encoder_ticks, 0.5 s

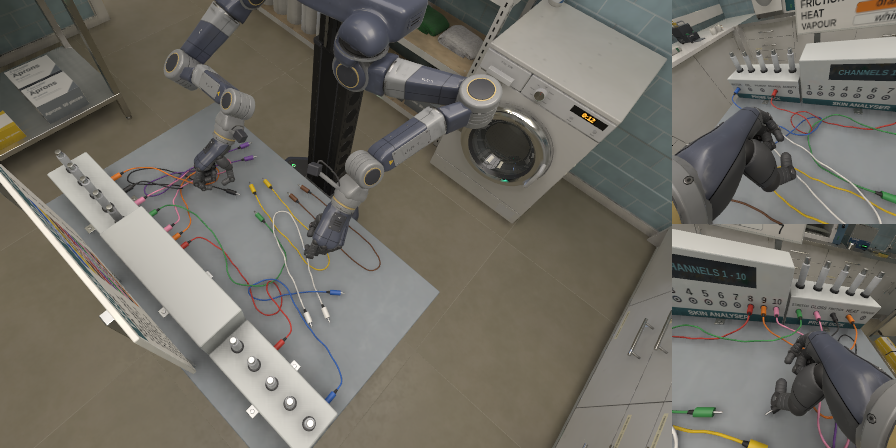R joints 4 52 -76 97 10 -91 106, 477 92 69, 15 39 -91, 93 -37 0, 14, tips 17 26 106, 17 68 108, 6 44 74, -10 40 66, -21 39 60. L joints 101 97 -103 114 69 -35 69, 437 403 130, 24 -35 -91, -82 -58 0, 10, tips 17 -29 106, 18 -64 108, 7 -44 74, -10 -40 66, -21 -39 60. Torso joints 579. Base. Camera 739 669 982, -40 -26 -88, -68 72 10
2097,2634,1187,3151,2164,1014,3253,14,17,26,106,17,68,108,6,44,74,-10,40,66,-21,39,60,3194,3151,873,3343,2834,1651,2837,10,17,-29,106,18,-64,108,7,-44,74,-10,-40,66,-21,-39,60,579,0,0,2048

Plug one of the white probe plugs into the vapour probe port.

2091,2636,1188,3146,2165,1013,3254,14,17,26,106,17,67,108,6,44,74,-10,40,66,-21,39,60,3194,3151,870,3338,2839,1655,2831,10,17,-29,106,17,-65,107,7,-44,74,-10,-40,66,-22,-39,60,579,3,20,2048
